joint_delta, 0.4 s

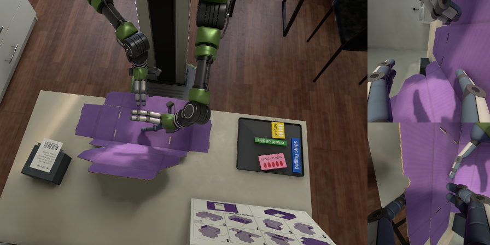R joints -46 -18 96 -5 -72 39, 370 -21 24, 73 12 -67, 66 11 74, 70, tips 0 -45 146, 12 43 147, -12 42 147. L joints -2 8 64 42 -71 -97, 499 3 78, 9 -98 -18, -2 18 -98, 123, tips 0 66 149, 12 -74 147, -12 -74 147. Torso joints 757. Base. Camera 879 193 1034, -39 -3 -92, -12 99 2

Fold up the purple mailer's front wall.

R504484576490458494499t500501500i500501500m500500500 L499502491503504496503t500517492 B500500500
